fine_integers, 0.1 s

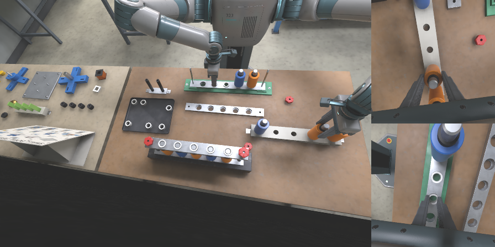R 395 -105 46, 1 0 -100, 100 1 1, 22. L 639 357 99, 0 0 -100, -100 -1 0, 47. Base. Camera 964 -33 844, -36 -21 -91, -17 97 -16
39460,-10475,4631,22021,22348,104,2182,63905,35662,9883,-22340,22088,40,4728,0,0,0

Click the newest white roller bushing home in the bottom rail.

39597,-10550,4764,22120,22254,83,2182,63959,35643,9956,-22340,22074,4,3723,-14,-20,2
